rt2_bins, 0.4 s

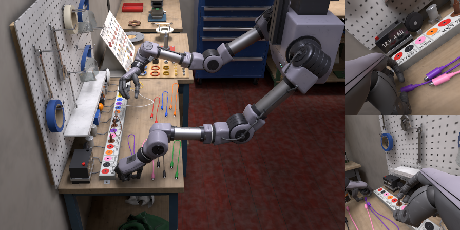R 691 -40 178, -18 69 -70, 87 44 21, 22, tips 15 28 124, 22 66 125, 5 65 125, -11 40 66, -27 38 60. L 690 304 7, 8 -2 -100, -100 -2 -8, 11, tips 16 -28 108, 22 -64 110, 5 -43 75, -11 -40 66, -27 -38 60. Base. Camera 540 1329 1000, -2 -83 -56, -100 2 0

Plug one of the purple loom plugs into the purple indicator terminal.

0 128 128 128 128 128 128 195 128 128 128 128 128 128 128 128 128 128 128 128 128 128 128 128 128 122 128 128 128 228 128 127 128 128 129 128 128 128 128 128 128 128 128 128 128 128 128 128
